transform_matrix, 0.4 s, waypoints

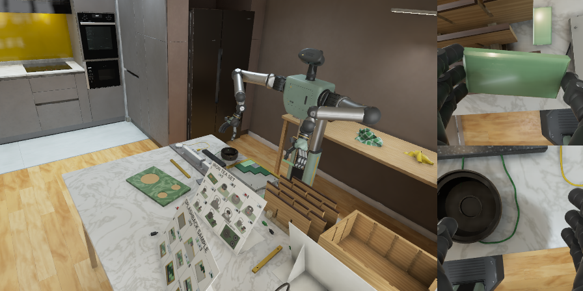R 488 -320 154, 42 -8 -91, -1 -100 9, 114, tips 0 -66 145, 23 65 147, 0 65 146, -23 65 147. L 518 321 263, 47 10 -88, -18 -96 -20, 98, tips 0 63 145, 23 -53 146, 0 -53 146, -23 -53 147. Base. Camera 1720 1138 1080, -55 -69 -47, -80 59 7
right matrix: 0.909 -0.015 0.416 0.488 0.023 -0.996 -0.085 -0.320 0.416 0.087 -0.905 0.154; gripper: 0.114; thumb: 0.000 -0.066 0.145; index: 0.023 0.065 0.147; middle: 0.000 0.065 0.146; ring: -0.023 0.065 0.147
left matrix: 0.864 -0.176 0.471 0.518 -0.249 -0.964 0.096 0.321 0.437 -0.200 -0.877 0.263; gripper: 0.098; thumb: 0.000 0.063 0.145; index: 0.023 -0.053 0.146; middle: 0.000 -0.053 0.146; ring: -0.023 -0.053 0.147
base: 0.000 0.000 0.000

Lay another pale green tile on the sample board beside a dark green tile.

right matrix: 0.909 -0.015 0.416 0.488 0.023 -0.996 -0.086 -0.321 0.416 0.087 -0.905 0.154; middle: 0.000 0.065 0.147
left matrix: 0.864 -0.177 0.471 0.517 -0.250 -0.963 0.097 0.321 0.437 -0.201 -0.877 0.264; gripper: 0.083; thumb: 0.000 0.040 0.146; index: 0.023 -0.040 0.147; middle: 0.000 -0.041 0.147; ring: -0.023 -0.040 0.147
base: -0.013 0.049 -0.088
